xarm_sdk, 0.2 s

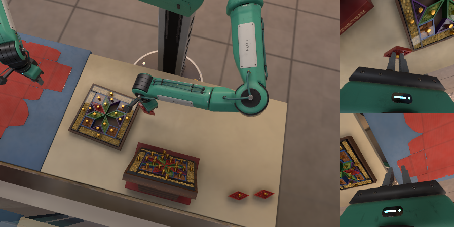R 532 -406 153, 0 0 -100, -8 -100 0, 24. L 456 63 112, -1 1 -100, -55 -83 -1, 11. Base. Camera 806 247 1139, -33 -7 -94, -35 93 5
right.set_servo_cartesian([531.7, -406.1, 152.6, -179.8, -0.1, -4.5])
right.set_gripper_position(184)
left.set_servo_cartesian([456.2, 62.6, 111.7, -179.6, 0.6, -33.5])
left.set_gripper_position(82)
base.move(0.0, 0.0, 0.0)

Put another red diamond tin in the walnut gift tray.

right.set_servo_cartesian([531.6, -406.1, 152.6, -179.8, -0.1, -4.5])
left.set_servo_cartesian([489.0, 18.4, 112.2, -179.7, 0.2, -36.7])
left.set_gripper_position(0)
